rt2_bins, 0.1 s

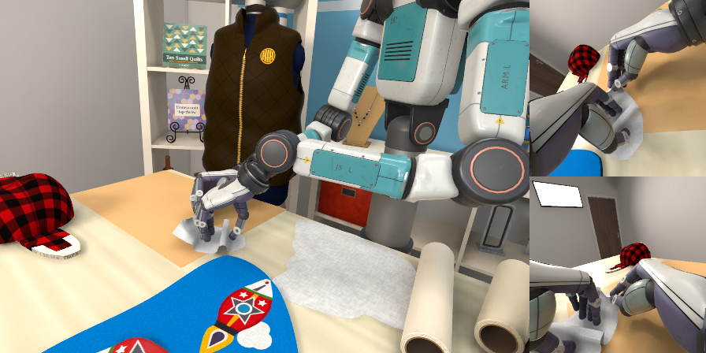R 515 103 819, 31 76 -57, 94 -16 29, 0, tips 14 46 121, 21 53 121, 3 49 124, -13 48 120, -28 50 106. L 468 152 794, 1 -2 -100, -95 33 -2, 34, tips 16 -26 121, 21 -73 123, 4 -75 122, -13 -69 119, -28 -72 107. Camera 481 741 1122, -15 -93 -32, -99 14 6

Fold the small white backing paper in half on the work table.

0 128 128 128 128 128 128 255 128 128 128 128 128 128 128 128 128 128 128 128 128 128 128 128 128 128 128 128 128 156 128 128 128 128 128 128 128 128 128 128 128 128 128 128 128
